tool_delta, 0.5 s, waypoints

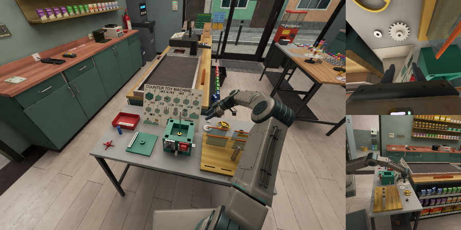R 234 630 703, -60 79 15, -23 0 -97, 46. Base. Head -1 41. Camera 734, 0 66 75, 100 0 0

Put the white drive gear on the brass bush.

R561493542499500499500 E499500
